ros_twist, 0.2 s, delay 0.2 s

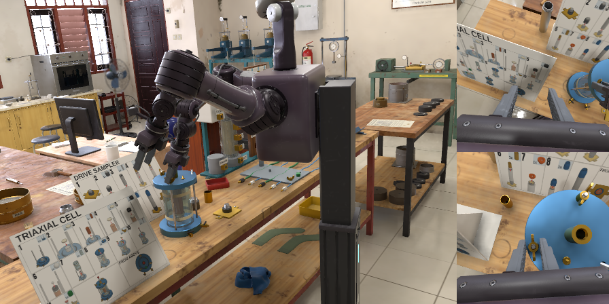R 504 33 239, 41 3 -91, 8 -100 0, 22. L 457 248 376, 50 0 -86, 0 -100 0, 50. Base. Camera -298 1284 759, 39 -88 -28, -92 -38 -8

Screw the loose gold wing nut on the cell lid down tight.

right_twist: {linear: {x: 0.000, y: 0.000, z: 0.000}, angular: {x: -0.01, y: 0.02, z: -0.01}}
right_gripper: {position: 0.048}
left_twist: {linear: {x: 0.000, y: 0.000, z: 0.000}, angular: {x: 0.00, y: 0.00, z: 0.00}}
left_gripper: {position: 0.050}
cmd_vel: {linear: {x: 0.000, y: 0.000}, angular: {z: 0.00}}
